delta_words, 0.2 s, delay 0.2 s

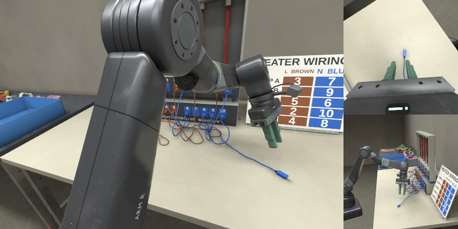R 286 327 410, 28 91 -31, -74 0 -67, 27. Base. Camera 430, -4 45 89, 100 9 0

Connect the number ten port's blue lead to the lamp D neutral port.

R right 7 down 26 near 26 cw 7 B500500500
